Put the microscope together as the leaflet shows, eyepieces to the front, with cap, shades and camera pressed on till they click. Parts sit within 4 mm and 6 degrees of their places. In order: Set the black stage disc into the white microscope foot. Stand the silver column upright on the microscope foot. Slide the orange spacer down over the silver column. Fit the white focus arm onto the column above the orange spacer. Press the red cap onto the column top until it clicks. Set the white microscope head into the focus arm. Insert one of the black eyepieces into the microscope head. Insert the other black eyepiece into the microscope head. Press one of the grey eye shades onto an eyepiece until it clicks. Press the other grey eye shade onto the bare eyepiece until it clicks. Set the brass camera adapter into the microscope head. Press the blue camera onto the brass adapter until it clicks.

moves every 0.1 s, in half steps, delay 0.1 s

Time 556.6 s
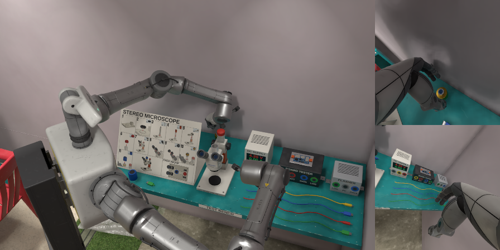C539 R553768479499600500578501563069t512508634i526594636m507594635r489544571e502729382 L516821640518597514562500422061t512488634i525411636m507410636r489456572e447727609

L495536497i500504500m500505500
L494536499t501496501i500505500m500505500
L496528500t501496501i500505500m500505500
L496520498t501496500i500506500m500505500
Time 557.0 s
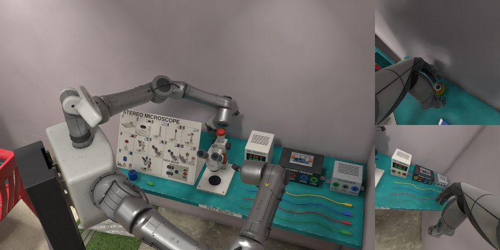C539 R553768479499600500578501563069t512508634i526594636m507594635r489544571e503729382 L516828639518597514563499422049t513482634i525416636m507417636r489456572e448733608

L494510499t501495500i500506500m500506500
Lt501495500i500506500m500506500
Lt501496500i500507500m500506500
Lt501495500i500507500m500506500
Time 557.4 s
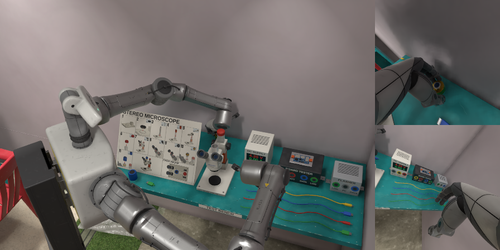C539 R553768479499600500578501563069t512508634i526594636m507594635r489544571e502729382 L516830639518597514563499422036t514476634i525424636m507424636r489456572e448735607

Lt501495500i500507500m500506500
Lt500499500i500507500m500503500
L496500500t500494499i500503499m500503499r500500499
Lt501486496i499506497m500505497r500500497
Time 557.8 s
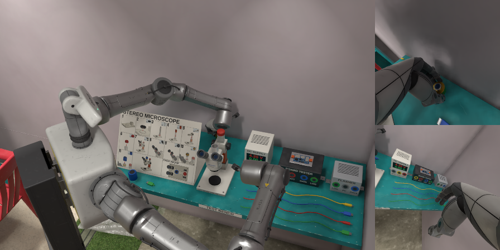C539 R553768479499600500578501563069t512508634i526594636m507594635r489544571e502729382 L516830639518597514563499422031t514476635i526430636m507428636r489456572e448735607

Lt502483496m500506497
Lt501484496i499507498r500500497
Lt501485497i499508499m500508498r500500497
L496498500t501485497r500500497
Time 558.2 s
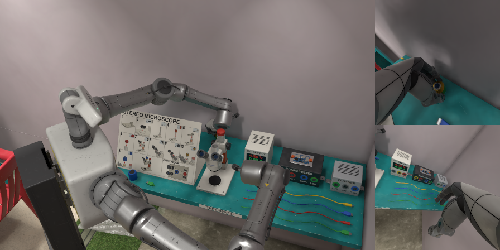C539 R553768479499600500578501563069t512508634i526594636m507594635r489544571e502729382 L516830639518597514563499422028t515473634i526429635m507428635r489456568e448735607

L496496500t501485497i498509498r500500497
L496480500t501485496r500500497
L496460498t501484496r500499497
L494446490t501484496r500499497
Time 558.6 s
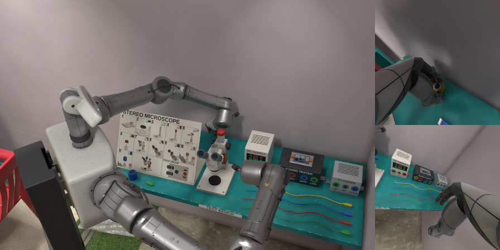C539 R553768479499600500578501563069t512508634i526594636m507594635r489544571e502729382 L517828639519597514563499422028t515474634i526430636m507428636r489456564e448734607

L493440478500504500500t501484496r500499497
L492430464500508500500t502482496i499509497m499508497r500499498
L491418452500510500500t502480495i499510497m499509496e504434493
L489414447500510500500t502478494i499511497m499510496r500498499
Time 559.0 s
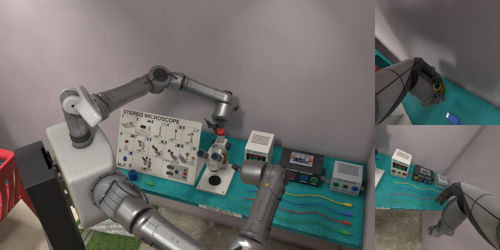C539 R553768479499600500578501563069t512508634i526594636m507594635r489544571e502729382 L516814633520597514560499420028t515474634i526430636m507428636r489455561e446722611

L490412445500510500500t502478494m500510496
L490412445500510500500t502478494
L491414448499510502500t502479494
L491414448499510502500t502479494
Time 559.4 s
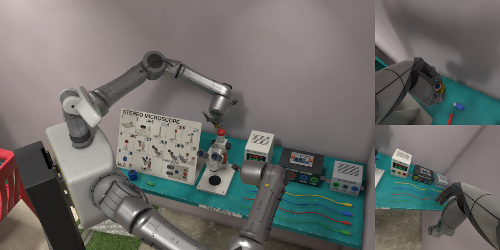C539 R553768479499600500578501563069t512508634i526594636m507594635r489544571e502729382 L514795621521597513553499415028t515473634i526430636m507429635r489453560e443705611

L490414445500510500500t502479494
L488418440500510500500t502479494
L488422435501512503500t502479494
L488430427501512503500t502479494
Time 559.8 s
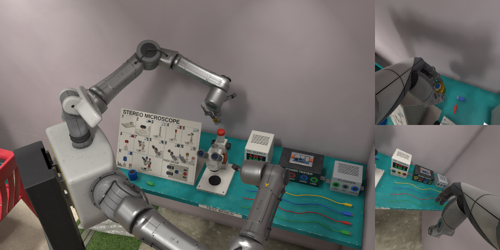C539 R553768479499600500578501563069t512508634i526594636m507594635r489544571e503729382 L513776609522597511546500411027t515473634i526430636m507429635r489453560e440691609

L489442418500512500500t502479494
L487458408500512500500t502479494
L486474405500510500500t502479494
L486488401500510500500t502479494
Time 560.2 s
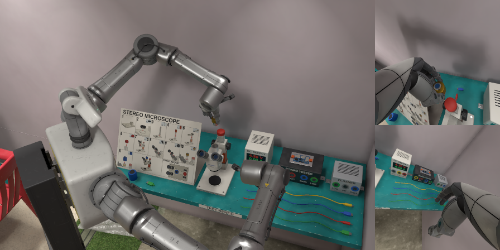C539 R553768479499600500578501563069t512508634i526594636m507594635r489544571e503729382 L511765590523597510538501408027t515473634i526430636m507428635r489453560e440682603

L486498401500510500500t502479494
L487504412499510502500t502479494
L488510427499508502500t502479494e539508446
L492520455500506500500t502479494
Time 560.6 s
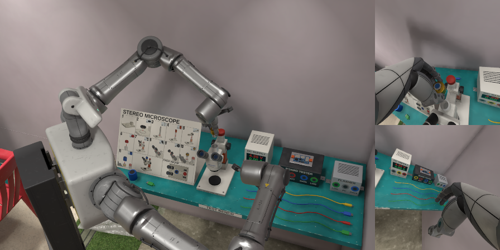C539 R553768478499600500578501563069t512508634i526594636m507594635r489544571e503729382 L509765570523597509531501405027t515473634i526430636m507428635r489453560e446680594

L495528479t502479494
L496526495t502479494
L496520503t502479494
L496512503t502479494
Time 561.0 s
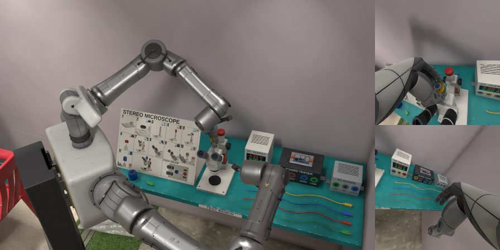C539 R553768479499600500578501563069t512508634i526594636m507594635r489544571e503729382 L508770565524597509530501404027t515473634i526430636m507428635r489453560e450681590

L496508500t502479494
Lt502479494i497511496
Lt502479494
Lt502479494
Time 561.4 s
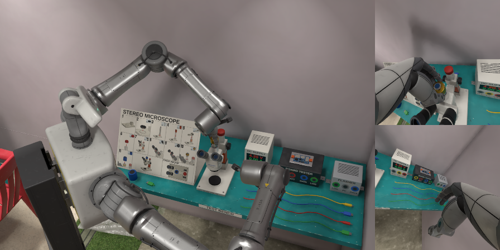C539 R553768478499600500578501563069t512508634i526594636m507594635r489544571e503729382 L508772565524597509530501404028t515473634i526430636m507429635r489453560e450683590

L496500503t502479495
Lt502479495
Lt502479495
Lt502478494i499511497m500509497
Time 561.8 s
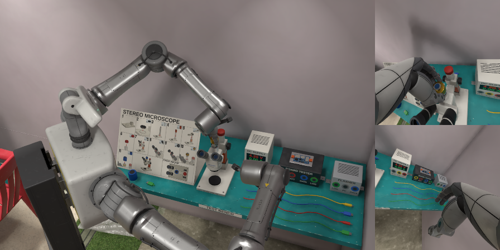C539 R553768479499600500578501563069t512508634i526594636m507594635r489544571e503729382 L508772565524597509530501404028t515474634i525430635m507429635r489453560e450683590

L497500501t502478494
L496502503501500503500t502478494
L496504503t502478494
L496504503501500503500t502479494
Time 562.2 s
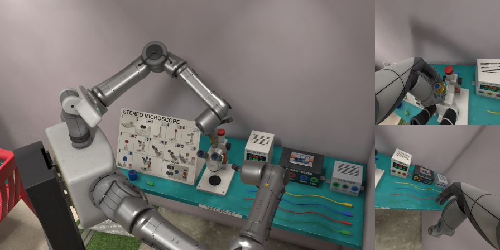C539 R553768479499600500578501563069t512508634i526594636m507594635r489544571e503729382 L508772565522597509529502404028t515473634i526430635m507428635r489453560e451683590

L496504503t502479494
L497504501t502479494
L497506501t502479494
L497508501t502479494
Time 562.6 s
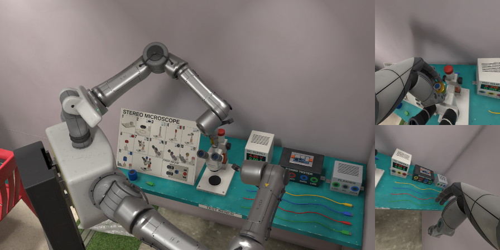C539 R553768479499600500578501563069t512508634i526594636m507594635r489544571e503729382 L509773565521597509529503404028t515473634i526430636m507428636r489453560e451684589

L495508502t502479494
L495508502t502479494
L497510501t502479494
L497510501t502479494
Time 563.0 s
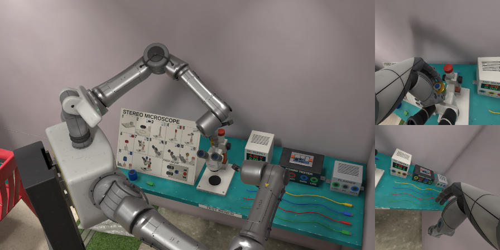C539 R553768479499600500578501563069t512508634i526594636m507594635r489544571e503729382 L509775566521597509529503404028t515473634i526430636m507428636r489453560e452685589

L497510501t502479494m500510496
L497510501t502479494
L496508503t502479494
L496508503t502479494
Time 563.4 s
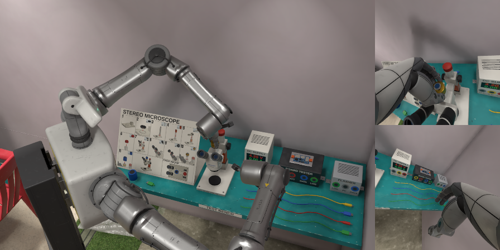C539 R553768479499600500578501563069t512508634i526594636m507594635r489544571e503729382 L509778566521597509529503404028t515473634i526430636m507428635r489453560e453686589

L496510503t502479495
L497510501t502479495
Lt502479495
Lt502478494
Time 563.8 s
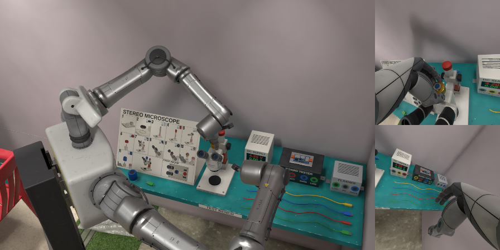C539 R553768479499600500578501563069t512508634i526594636m507594635r489544571e503729382 L509779566521597509529503404028t515473634i526430635m507428635r489453560e453688589

Lt502478494
Lt502479494
Lt502484496i498508498m500507498
Lt501495499i499503499m500503499
Lt500501500i500499500m500499500
L497498501
Li500499500m500499500
Lt500501500i500499500m500499500
L495496502t500503500i500497500m500497500
L493480501t499506500i500492500m500493500r500501503
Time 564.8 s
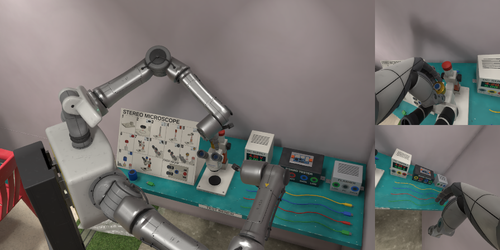C539 R553768479499600500578501563069t512508634i526594636m507594635r489544571e503729382 L509779566521597509529503404032t514476634i526428636m507426636r489453560e453688589

L486464502500498500500t499508500i500489500m500491500r500503506
L459466506499494502500t499509500i500488500m500490500r500503507
L429478511496490503500t499509500i499489500m500490500r500502507
L409486516495486504500t499509500i499490500m500490500r500501505
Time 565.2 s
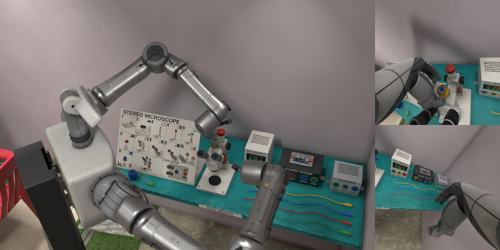C539 R553768478499600500578501563069t512508634i526594636m507594635r489544571e503729382 L505774566521597509531503405050t513483634i526417636m507417636r489456566e450683591

L398492519495482504500t499505500
L392498518495482506500r500500502
L392506517496482507500e476500528
L393518515496482507500e482508527
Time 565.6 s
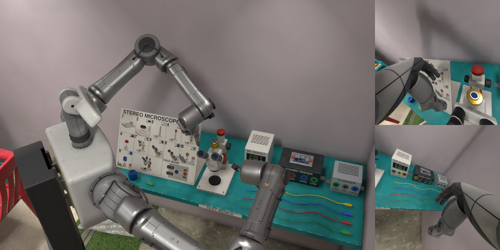C539 R553768479499600500578501563069t512508634i526594636m507594635r489544571e503729382 L484771569518598508542500409067t512491634i525408636m507407636r489457571e442680601

L393530515495480509500e487520529
L398542515495480509500e494530529
L403552513495482506500
L409560511495482506500
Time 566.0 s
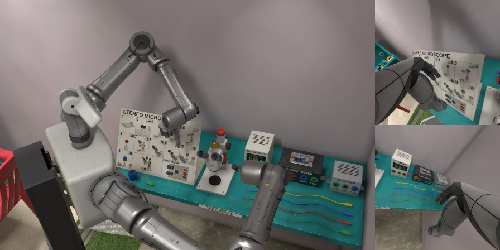C539 R553768478499600500578501563069t512508634i526594636m507594635r489544571e503729382 L462777572512599507554499416068t512491634i525407636m507407636r489457571e436682608

L410564512496482507500
L411564511496482507500
L410564510495482506500
L411564511495482506500
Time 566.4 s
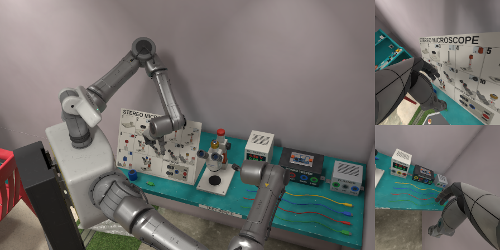C539 R553768479499600500578501563069t512508634i526594636m507594635r489544571e503729382 L443790574508600505565499424068t512491634i525407636m507407636r489457571e434692615

L410564512495482506500e496556521
L413564511496484507500e496556521
L414564510496484507500
L421562509495484504500
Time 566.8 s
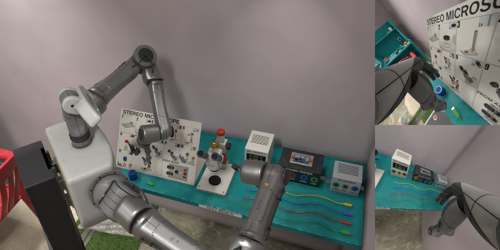C539 R553768479499600500578501563069t512508634i526594636m507594635r489544571e503729382 L424804577503600502574499433068t512491634i525407636m507407636r489457571e432704622

L432556510496486503500
L454550506498492504500
L476542503499496502500
L491532500
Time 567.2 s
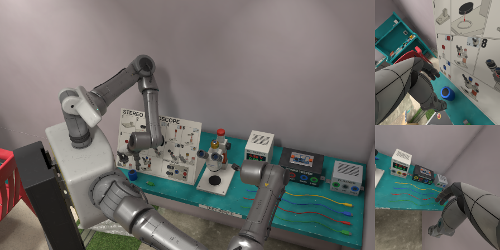C539 R553768479499600500578501563069t512508634i526594636m507594635r489544571e503729382 L410817578501600500580500440068t512491634i525407636m507407636r489457571e428718627

L496522500
L497514501
L497510501
hold
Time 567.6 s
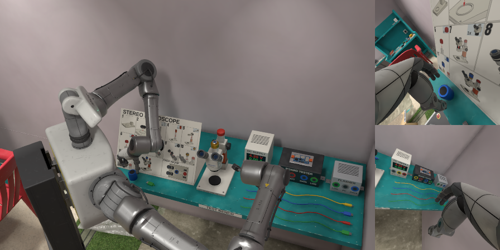C539 R553768478499600500578501563069t512508634i526594636m507594635r489544571e503729382 L409822578500600500581500441068t512491634i525407636m507407636r489457571e428722627

hold
hold
L497514501t500498500i500502500m500504500
L497528501502500501500t501496500i500504500m500505500
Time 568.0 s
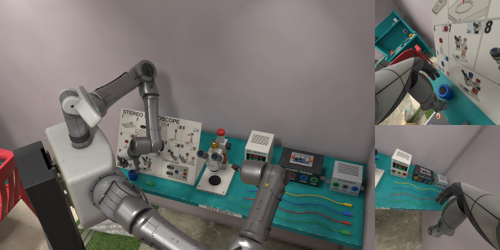C539 R553768479499600500578501563069t512508634i526594636m507594635r489544571e503729382 L409823578500600500581500441067t512491634i525407636m507407636r489457571e428723626

L497534501m500505500
L500532500i500504500m500505500
L498526499t501497500i500504500m500506500e514514491
L497520501t501497500i500504500m500506500
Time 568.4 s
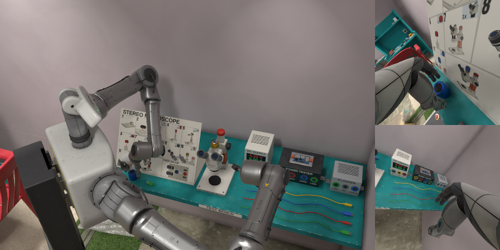C539 R553768479499600500578501563069t512508634i526594636m507594635r489544571e503729382 L409830578500600501581501441058t512487634i525412636m507414636r489457571e430729625

Lt501496500i500505500m500506500
L496504500t501496500i500505500m500506500
Lt501496500i500506500m500506500
Lt501496500i500506500m500506500
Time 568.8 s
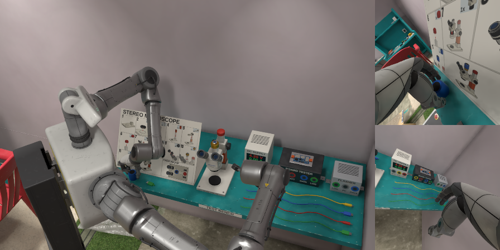C539 R553768479499600500578501563069t512508634i526594636m507594635r489544571e503729382 L409832578500600501581500441047t513483634i525418636m507421636r489457571e431730625

Lt501495500i500506500m500506500
Lt501495500i500506500m500506500
Lt500499500i500506500m500501500
Li500506500m500501499
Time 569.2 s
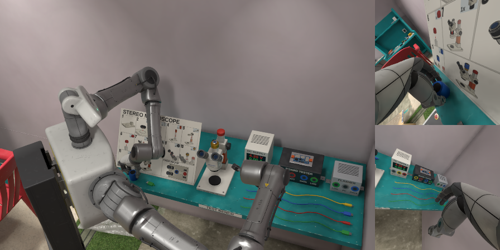C539 R553768479499600500578501563069t512508634i526594636m507594635r489544571e503729382 L409832578500600501581500441038t514480634i525426636m507426636r489457571e431730625

Lt500498500i500502500m500503499
Lt501486497i500505498m499508497r500500499
Lt502477495i499508497m499511496r500500497
Lt502476495i499510497m499511496
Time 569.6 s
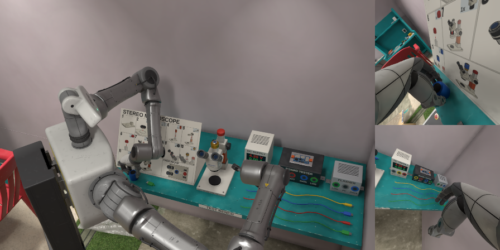C539 R553768479499600500578501563069t512508634i526594636m507594635r489544571e503729382 L409832578500600501581500441036t514480634i526428636m507427636r489457571e431730625

L497502501t502478495r500500497
Lt502478495m500512496r500500497
Lt502477495i498511497r500500497
Lt502476495r500500497
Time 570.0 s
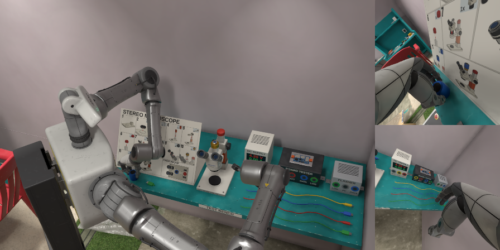C539 R553768479499600500578501563069t512508634i526594636m507594635r489544571e503729382 L409832578500600501581500441034t514479634i526428635m507427636r489457567e431730625

Lt502476494r500499497
Lt502475494m499512496r500499497
L497492501t502474494i498512497m499513496r500499497
L497474501t502474493m499513495
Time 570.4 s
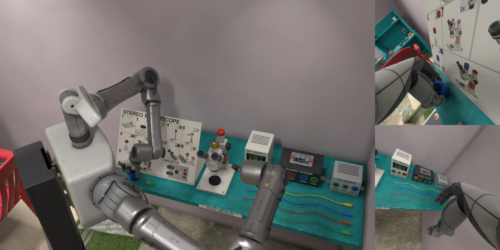C539 R553768479499600500578501563069t512508634i526594636m507594635r489544571e503729382 L409832578500600501581500441034t514478634i526428635m507427636r489456563e431730625

L507458499500502500500t502474493r500499498
L525452495500506500500t502473493i499513496m500514495
L547450493502510501500t502471492i498515495m500515494r500498499
L567448492502512501500t502470492
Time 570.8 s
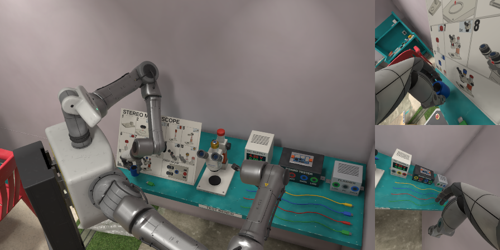C539 R553768479499600500578501563069t512508634i526594636m507594635r489544571e503729382 L413822577500600501579501439034t514478634i526428635m506427636r489455561e431723625

L582446490500514500500t502470492
L584446489500516500500t502470492i498514496
L582444490503518499500t502470492e531446462
L582446490501516498500t502470492e529444461
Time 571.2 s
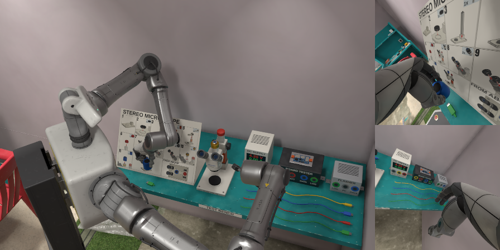C539 R553768479499600500578501563069t512508634i526594636m507594635r489544571e503729382 L431810575499600502572502430034t514478634i525428635m507428636r489453560e436711620

L582446489501516498500t502470492e526450464
L584444489501516498500t502470492
L582446489501516498500t502470492
L582446489501516498500t502470492
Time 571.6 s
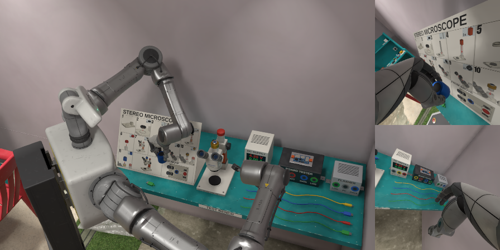C539 R553768479499600500578501563069t512508634i526594636m507594635r489544571e503729382 L451798573499600502563502422034t514478634i525428635m507428636r489453560e440700613

L582446489501516498500t502470492
L584444489501516498500t502470492
L584444489501516498500t501470492
L582446490503516499500t501470492
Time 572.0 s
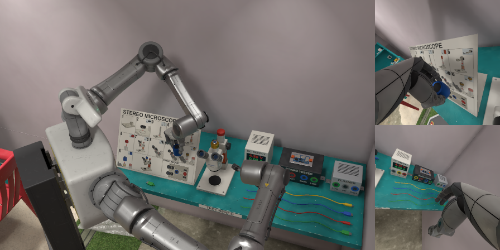C539 R553768479499600500578501563069t512508634i526594636m507594635r489544571e503729382 L470786570499600503553503415034t514478634i525428635m507428636r489453560e443692607

L582446490503518499500t501470492
L582444490501518498500t501470492
L582444490501516498500t501470492e525478448
L582444490501516498500t501470492e528484445
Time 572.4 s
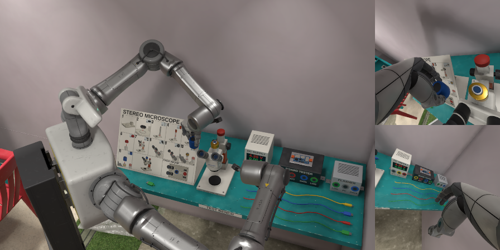C539 R553768479499600500578501563069t512508634i526594636m507594635r489544571e503729382 L488773568499600504541504409034t514478634i525428635m507428636r489453560e446686599

L580448489502516496500t501470492
L573456493502514496500t501470492
L556476495501512498500t501470492
L530506498t501470492
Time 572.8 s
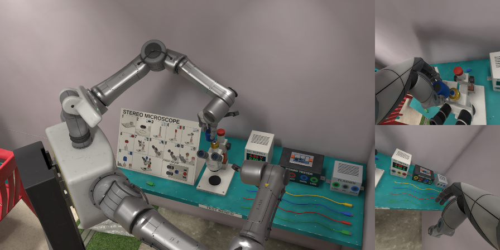C539 R553768478499600500578501563069t512508634i526594636m507594635r489544571e503729382 L506763566499600505531505405034t514478634i525428635m507428636r489453560e450682590

L512522502t501470492
L503522504500502496500t501470492
L496516503t501470492
L495510502t501470492m500514495
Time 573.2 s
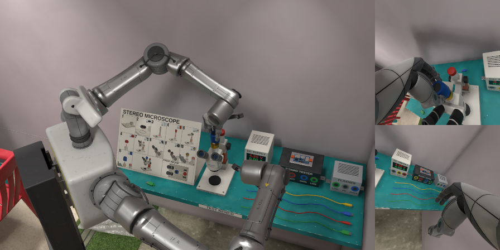C539 R553768479499600500578501563069t512508634i526594636m507594635r489544571e503729382 L509767566501600505529504404034t514478634i525428635m507428636r489453560e452684588

L496506500500500500500t501470492
Lt500470492
Lt500470492
Lt500470492
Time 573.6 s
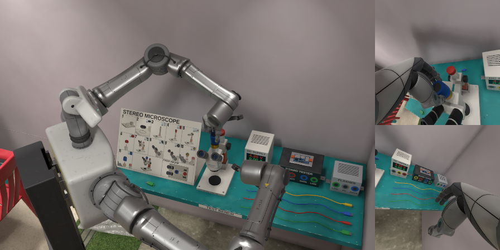C539 R553768478499600500578501563069t512508634i526594636m507594635r489544571e503729382 L509768565501600505529504404034t514478634i525428635m507427636r489453560e452685588

Lt500470492
Lt500470492
Lt500470492
Lt500470492
Lt500470492
Lt500470492
L495498502t500470492
Lt500470492
Lt500470492
Lt500470492
Lt501464488i498517494m499517493
L495502502t504449477i497526490m499525488
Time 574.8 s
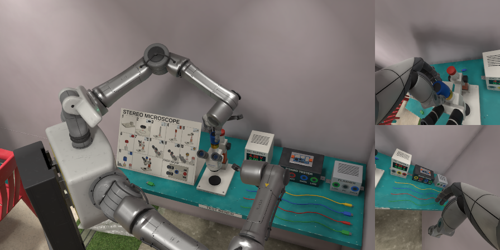C539 R553768479499600500578501563069t512508634i526594636m507594635r489544571e503729382 L509768566501600505529504404034t514478634i525428635m507428636r489453560e452685588

L493504501t505447475i496527489m498526487
L495506502499500502500t505446474i495529488m498528486
L495506502t505446474
L496506503t505447474m505527487
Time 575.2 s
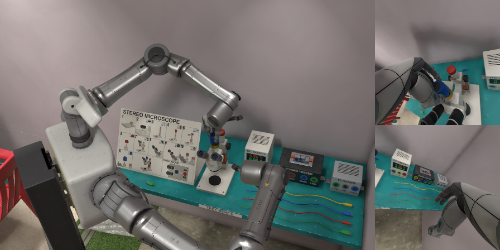C539 R553768479499600500578501563069t512508634i526594636m507594635r489544571e503729382 L509769566500600504529504404031t514476634i524427635m498431634r489453560e452685588

L496506503t505447474i497531487
L496508500t504447474
L496510500t504447474
L496512503t504446474m502526487
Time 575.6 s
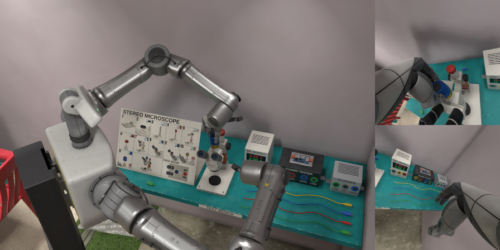C539 R553768478499600500578501563069t512508634i526594636m507594635r489544571e503729382 L508770566500600504529504404032t514477634i519427635m503430636r489453560e453686588

L496512503t503446474
L496516503t503446474
L498520504t503446474m503526487
L498524504t502446474
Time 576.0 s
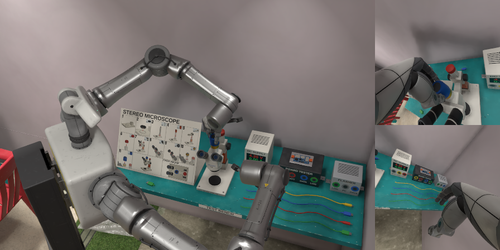C539 R553768478499600500578501563069t512508634i526594636m507594635r489544571e503729382 L508771565500600504529504404032t514477634i519427635m502430635r489453560e453687588

L497526505t507446474i503530489
L497528505t508446474
Lt508445474m501527487
Lt508446474
